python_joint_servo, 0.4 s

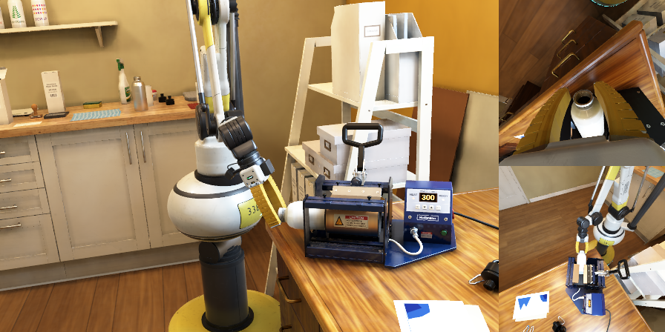R joints 42 19 162 21 77 -59, 376 -195 62, 39 11 -91, -25 97 0, 50. Torso joints 26. Camera 1022 -1221 574, -56 78 -28, 82 56 -7
arm.servo_j([0.739, 0.334, 2.828, 0.360, 1.348, -1.034])
arm.gripper.move(0.050)
torso.move(0.026)

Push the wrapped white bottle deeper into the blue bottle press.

arm.servo_j([0.737, 0.330, 2.823, 0.360, 1.347, -1.032])
arm.gripper.move(0.032)
